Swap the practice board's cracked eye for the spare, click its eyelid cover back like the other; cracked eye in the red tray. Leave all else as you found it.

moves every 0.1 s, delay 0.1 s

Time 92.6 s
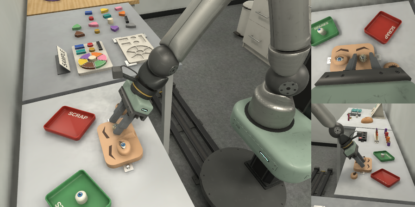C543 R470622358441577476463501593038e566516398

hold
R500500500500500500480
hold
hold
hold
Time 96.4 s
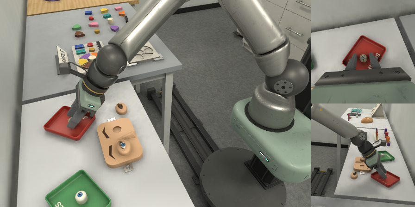C543 R436624366439577482472500596038e539537420

R500488500
R500484500
R501482498
R507481486500498501500
R514482472499495502500
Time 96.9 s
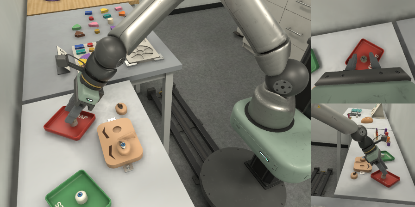C543 R436616365439577482472500596038e542535421

R520487461499493502500
R523492456499492502500e508488482
R525495452499492503500
R525497453499492503500
R524500453498491502500
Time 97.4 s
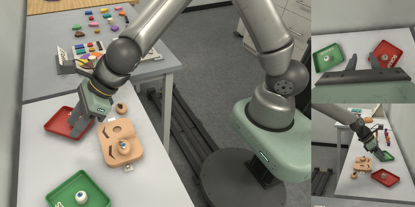C543 R448611341439574472459500591038e546529411

R523502452498491502500e500495479
R522504453499492502500e496499480
R520507457499492502500e490505487
R513510467499493502500e486510495
R508511477499494502500e484512500
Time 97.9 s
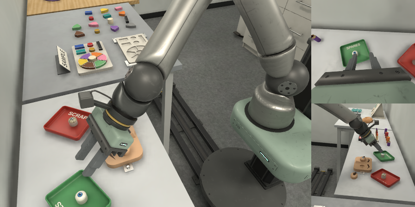C543 R460613316441571460445500583038e542530403

R503508488499496501500
R500503496
hold
hold
R497503498
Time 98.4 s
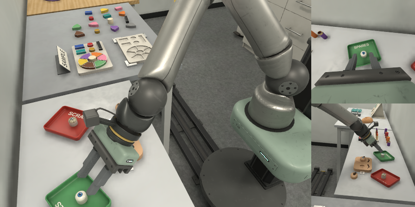C543 R461616312442569457441500581038e539532403

R494507495
R491511493e484515500
R491512492e480520504
R492513494e484516502
R494511496
